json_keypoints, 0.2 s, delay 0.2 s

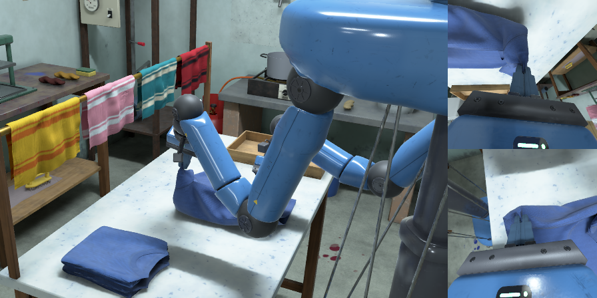R 359 208 90, -51 36 -79, 57 82 0, 3. L 485 410 164, 48 -4 -88, 47 85 22, 5. Base. Camera -790 598 759, 90 -21 -39, -21 -98 5
{"right": {"points": [420.1, 165.5, 184.6, 352.8, 198.8, 90.3, 366.1, 217.9, 90.4]}, "left": {"points": [428.1, 414.6, 269.6, 491.3, 420.5, 167.0, 479.5, 399.2, 161.5]}, "base": [0.0, 0.0, 0.000]}

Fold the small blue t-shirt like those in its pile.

{"right": {"points": [420.4, 171.9, 172.7, 347.6, 204.8, 82.5, 358.8, 221.8, 82.0]}, "left": {"points": [425.0, 419.8, 263.4, 485.6, 426.0, 159.2, 473.0, 403.6, 153.8]}}
